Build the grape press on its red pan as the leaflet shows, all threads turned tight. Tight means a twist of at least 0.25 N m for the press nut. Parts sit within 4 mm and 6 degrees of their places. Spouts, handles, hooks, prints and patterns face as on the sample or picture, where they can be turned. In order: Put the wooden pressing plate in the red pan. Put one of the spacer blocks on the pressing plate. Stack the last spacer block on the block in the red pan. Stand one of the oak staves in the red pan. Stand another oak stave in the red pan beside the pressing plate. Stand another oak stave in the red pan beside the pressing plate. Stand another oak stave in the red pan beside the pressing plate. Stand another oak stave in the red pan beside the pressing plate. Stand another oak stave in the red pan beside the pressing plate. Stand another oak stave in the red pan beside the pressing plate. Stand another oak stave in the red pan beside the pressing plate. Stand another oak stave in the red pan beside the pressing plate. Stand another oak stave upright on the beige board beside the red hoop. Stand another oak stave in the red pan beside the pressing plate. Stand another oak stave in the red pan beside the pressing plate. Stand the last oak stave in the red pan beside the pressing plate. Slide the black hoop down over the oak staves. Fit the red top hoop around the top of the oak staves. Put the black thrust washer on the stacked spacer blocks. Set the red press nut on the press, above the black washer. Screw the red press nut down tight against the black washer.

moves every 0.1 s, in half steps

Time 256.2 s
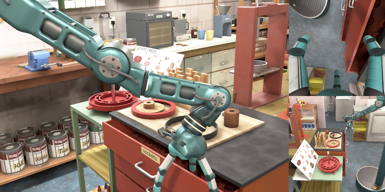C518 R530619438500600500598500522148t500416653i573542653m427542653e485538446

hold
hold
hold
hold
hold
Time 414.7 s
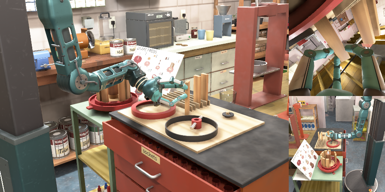C518 R541588543596501471515413546030t500481650i529517653m485509650e444567520

Rt500476503i508504500m479512502
Rt500475502i511506500m476514502
Rt500482501i512507500m479512501
Rt500493500i507504500m491505500
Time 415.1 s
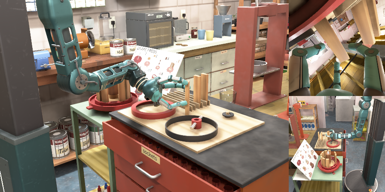C518 R541588543596501471515413546074t500454652i539523652m460523652e444567520

Ri502501500
hold
hold
hold
R490498504
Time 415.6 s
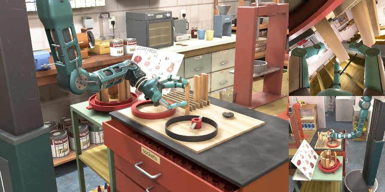C518 R541588543596501471515413546076t500454652i540523652m460523652e444567520

R478494506
R470492508
R464492511
R466492510
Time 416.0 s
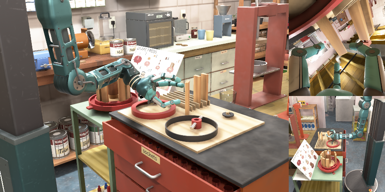C518 R534587545596502471516413546076t500454652i540523652m460523652e441567518

R474494507
R487496504
R496500501
hold
hold
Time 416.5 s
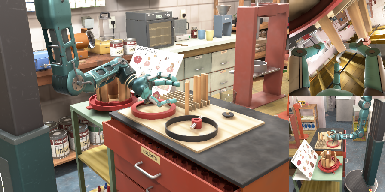C518 R531586546596501471515413546076t500454652i540523652m460523652e440568517

hold
R501482501501500501500t500506500i495497500m505497500
R503466503504500502500t500511500i490494500m510494500
R505466512520502504500t500512500i490494500m510494500
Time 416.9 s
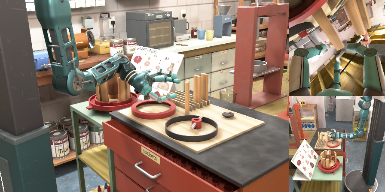C518 R532582546596503471516412544061t500461653i534519653m466520652e440567517

R509476519538504509500t500512500i489494500m510494500
R514482528555506513500t500512500i489494500m510494500
R518484532564510514500t500510500i491495500m510494500
R521484535567514515500t500504498i495497498m505497498
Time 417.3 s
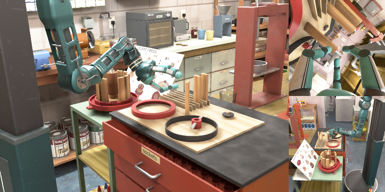C518 R534579551593521471525404509036t500474653i523513653m476514653e444567521

R521484535567518515500t500502500i498499500m501499500
R521484535566522516500t500501500i499499500m501499500
R521484532567524517500t500506499i493496498m507496498
R524484529564528517500t500501500i499499500m501500500
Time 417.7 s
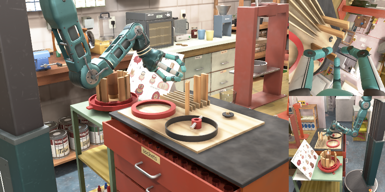C518 R539576559583549474533419452025t500479651i518510651m481511651e452565527

R527484527561532517500t500502499i498499499m502499499
R530486524559536520500t500498501i503501501m498501501
R532486520557540521500i502501501
R533486519554544521500
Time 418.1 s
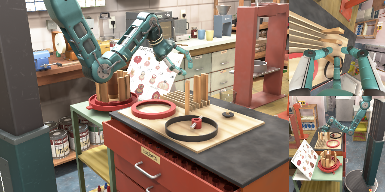C518 R545573565567571478523452415028t500477652i519511652m480511652e463561531

R535486514551546521500m500500501
R538486512549548521500
R539486508546550523500
R541486506543554523500
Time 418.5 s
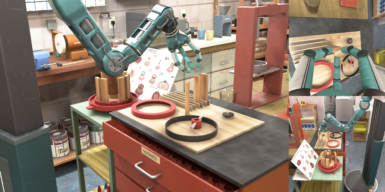C518 R552571567550585484498483402029t500477652i520511652m480511653e475556533

R542486505538556525500
R541490506534558526500
R538494506530560527500
R531502504527560527500
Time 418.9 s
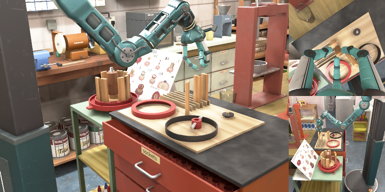C518 R561569569523597492452504412029t500477652i520511652m480511653e486548534

R524508503523558528500
R514516501517552525500
R510518499512546522500
R504516502508534517500
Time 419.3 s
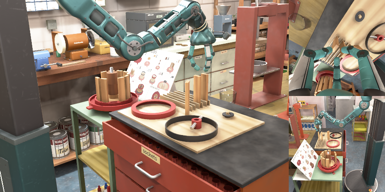C518 R563573569503600499423502437029t500477652i520511652m480511653e492543535

R501510501504520510500
R500506500501510504500
hold
hold
hold
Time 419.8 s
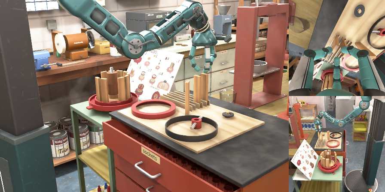C518 R563574569500600500419500442029t500477652i520511652m480511653e493542535

R500516500
R500530500
R497536500
R499532501
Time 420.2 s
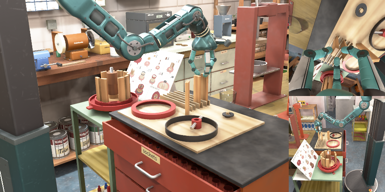C518 R563579569500600500419500442029t500477652i520511652m480511653e492543535

R500520500
hold
hold
hold
Rt500505500i496498500m505497500
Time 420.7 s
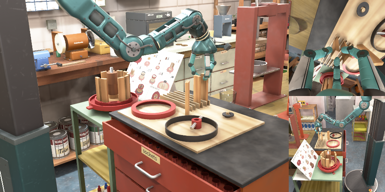C518 R563581569500600500419500442028t500477652i520511652m480511653e491544535

hold
Rt500505500i496498500m505497500
Rt500505500i496498500m505497500
Rt500499500i496498500m505497500
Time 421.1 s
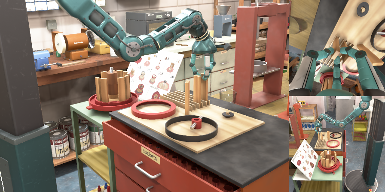C518 R563581569500600500419500442018t500482653i516509653m486508653e491544535

Rt500503498i496498498m504498497
Rt500509496i491495495m509495494
Rt500515493i487492491m513492491
R500490500
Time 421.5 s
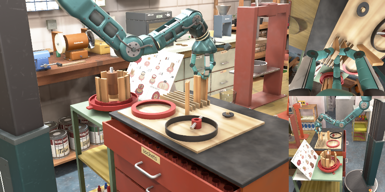C518 R563581569500600500419500442011t500482652i510506650m490506650e491544535

R499472501t500515493i491494495
R487458506500494500500t500514493i493495496m510493494
R464454519500486500500i490494495m512493493
R439458534501476501500
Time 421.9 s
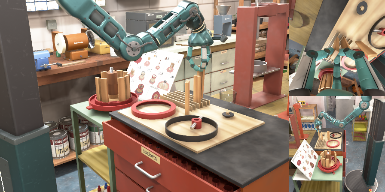C518 R558573572500600500423500436009t500482653i509505649m491505650e491544536

R420464546501468501500
R410468552500466503500
R407470555500464503500m509494494
R407470555500462503500
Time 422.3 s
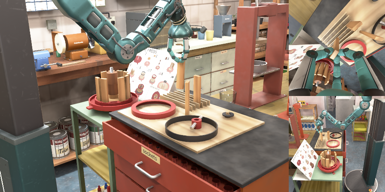C518 R539566583500600500442500418009t500481653i508505649m492505650e485547540

R407470555501462501500
R407470555501464501500
R405470553501464501500
R407468552501464501500i493494494m508494494
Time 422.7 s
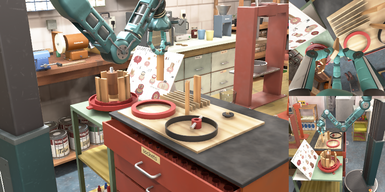C518 R519559594500600501466501406009t500481653i508505649m492505650e478548546

R406470551501464501500i493494494m508494494
R406470551503464500500i493494494m508494494
R404470549506464497500i493494495m508494495
R404470546507464496500i493494495m508494495
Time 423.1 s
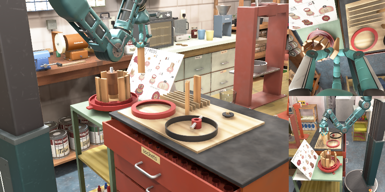C518 R498553605501600504493504400009t500481653i508505649m492505650e472548553

R403472542507464496500i493494495m508493495
R405472538510464496500i493494496m508493495
R406472534513466494500i493494496m507493495
R409474534515466492500i493493495m507493495
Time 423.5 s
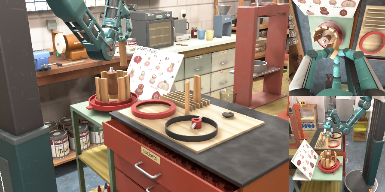C518 R478547614504599513519512403008t500481653i508505649m492505650e464548559

R409474537513466494500i494493495m507493495
R412474540509464498500i494493495m507493495
R414478545504464499500i494493495m507493495
R428488552496466501500i494493495m507493495
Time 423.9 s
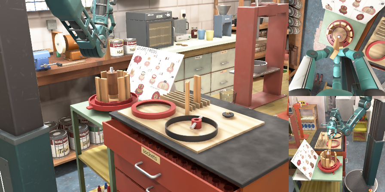C518 R461542621503598519542516411008t500481653i508505649m492505650e456546565

R446498554484468503500i494493495m507492495
R462514553480468505500i494493495m507492495
R471534548483468505500i494492495m507492495
R478558536487466504500i494492495m506492495
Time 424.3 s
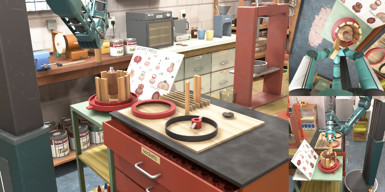C518 R451547633497600504564505424008t500481653i508505649m492505650e453539574

R486578521494464503500i494492495m506492495
R492596510499464501500i495492495m506492495
R499606501501466501500i495492495m506492495
R501608499501466501500i495492495m506492495
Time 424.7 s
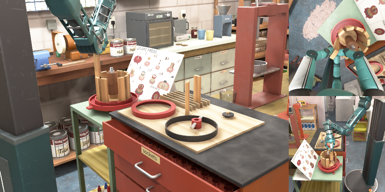C518 R449568635495600501582504443009t500481653i508505649m492505650e452543570

R503608500503464500500i495492495m506492495
R503592500503472500500i495492495m506492495
R500566500503484500500i495492495m506492495
R500538500503492500500i495492496m505492496
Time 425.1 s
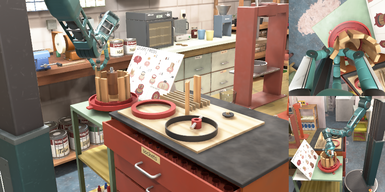C518 R449586635495600502591505459009t500481653i509505649m492505650e451547566

R500514500i495492496m505492496
R501502499i495492496m505492496
Ri495492496m505492496
Ri495492496m505492496
Ri496492496m505492496
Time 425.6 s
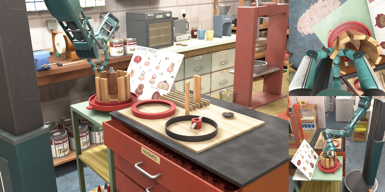C518 R450586635495600502591506459009t500481653i508505649m492505650e451547565

Ri496492496m505492496
Ri496492496m505492496
Rt500516493i496491496m504491496
Ri496491496m504491496
Ri496491496m504491496
R500502500t500516492i496491496m504491496
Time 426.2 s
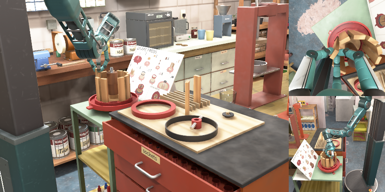C518 R450586635495600502591506459009t500481653i508505649m492505650e451547565

R500506500501498501500i496491496m504491496
R500508500i496491496m504491496
R500510500i497491496m504491496
R500510500i497491496m504491496
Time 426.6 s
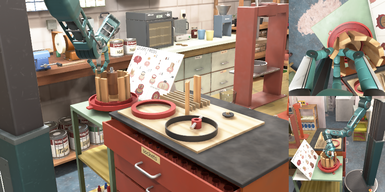C518 R450588635494600503591506460009t500481653i508505649m492505650e451547565

R500510500i497491496m503491496
R500510500i497491496m503491496
R500510500i497491496m503491496
R500510500i497491496m503491496
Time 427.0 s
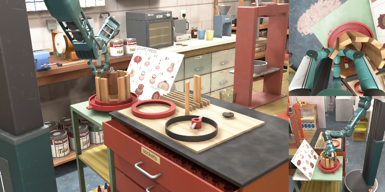C518 R450590635494600503591506460009t500481653i509505649m492505650e451548565

R500510500i497491496m503491496
R501510499i497491496m503491496
R501510499i497491496m503491496
R500508500i497491496m503491497
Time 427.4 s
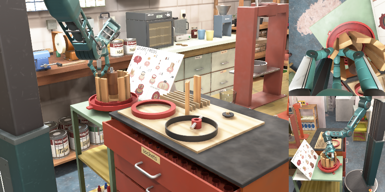C518 R450593635494600503591506460009t500481653i509505649m492505650e451548564

Ri497491497m503491497
Ri498491497m502491497
Ri498491496m503491496
Ri498491496m503491496
R500500500t500508496i499495498m501495498
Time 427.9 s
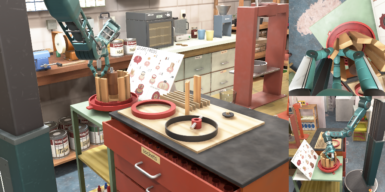C518 R450593635494600503591506460009t500481653i509505649m492505650e451548564

R500502500t500499500i500500501m500500501
Ri501500500m499501500
Rt500499500i502501500m498501500
Rt500499500i502501500m498501500
Rt500498499i503502500m497502500
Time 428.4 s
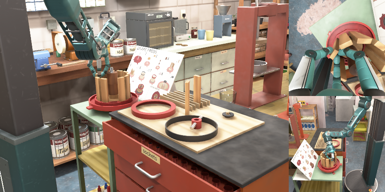C518 R450593635494600503591506460013t500478653i510506649m490506650e451548564

R500490500t500497499i507504501m492504501
R500470500i507504503m492504502
R503440497503506500500t500501500i506504503m494504502
R505416493504514499500t500501500i504502502m496502501
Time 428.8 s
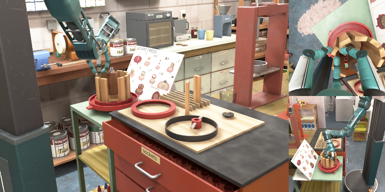C518 R450587635494600504591507459026t500476652i517510652m482510652e451548565

R522420474503520497500
R551446449503522497500
R573474428503524497500
R582488420504522499500
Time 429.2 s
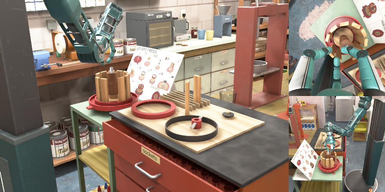C518 R459574626497600508583507445028t500477652i519511652m480511652e455551559

R582494418504522499500
R580496419506522497500
R579496420507522496500
R579494420507522493500
